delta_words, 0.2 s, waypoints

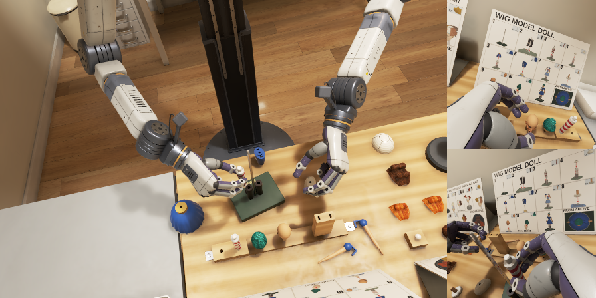R -72 717 395, 80 57 19, 23 0 -97, 13, tips 15 31 124, 24 60 125, 6 59 126, -10 42 57, -22 41 52. L 78 707 368, -74 57 -34, -42 1 91, 32, tips 15 -24 125, 24 -70 125, 7 -70 125, -10 -41 66, -22 -39 59. Base. Camera 861, -13 82 55, 99 15 0

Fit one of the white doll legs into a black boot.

R right 12 down 6 away 6 tipaway 0 close 13t500508498i499496499m500496498r499500500l500500500 L near 1 open 1t500500500i500499500m500500500r500500500l500500500 B500500500
